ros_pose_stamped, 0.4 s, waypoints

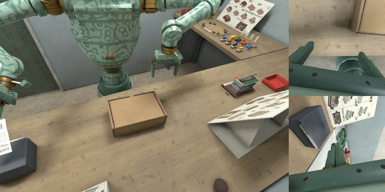R 605 -383 174, 91 -10 -41, 42 10 90, 0. L 389 270 149, 9 -1 -100, 1 -100 1, 108. Base. Camera 944 46 624, -65 15 -74, 17 98 6
right_pose: {position: {x: 0.6046, y: -0.3826, z: 0.1743}, orientation: {x: 0.581, y: 0.606, z: 0.333, w: 0.430}}
right_gripper: {position: 0.0001}
left_pose: {position: {x: 0.3894, y: 0.2699, z: 0.1487}, orientation: {x: 0.999, y: 0.005, z: 0.043, w: 0.005}}
left_gripper: {position: 0.1078}
base: {forward: 0.0000, left: 0.0000, turn_left: 0.000}

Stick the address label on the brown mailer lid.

right_pose: {position: {x: 0.5979, y: -0.3448, z: 0.1738}, orientation: {x: 0.584, y: 0.603, z: 0.331, w: 0.431}}
right_gripper: {position: 0.0000}
left_pose: {position: {x: 0.4150, y: 0.2711, z: 0.1490}, orientation: {x: 0.996, y: -0.080, z: 0.027, w: 0.018}}
left_gripper: {position: 0.0981}
base: {forward: 0.0000, left: -0.0001, turn_left: 0.000}
